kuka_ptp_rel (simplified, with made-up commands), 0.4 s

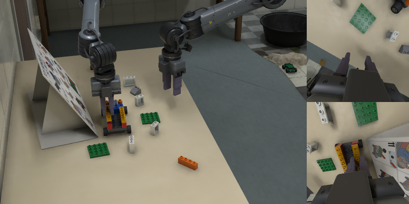R joints 10 0 -38 73 -35 -79 30, 369 12 75, 0 0 -100, 67 -74 0, 15. L joints -29 26 -42 114 13 -75 16, 142 127 87, 0 0 -100, -35 -94 0, 45. Torso joints 698. Base. Camera 1465 940 925, -72 -49 -50, -55 84 -3

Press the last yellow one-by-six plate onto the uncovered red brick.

R: PTP_REL {A1 0.27, A2 0.08, A3 -0.70, A4 -0.82, A5 0.63, A6 0.77, A7 0.22}
R: GRIP(0.0)
L: PTP_REL {A1 0.00, A2 0.02, A3 -0.05, A4 0.00, A5 0.03, A6 0.01, A7 0.02}
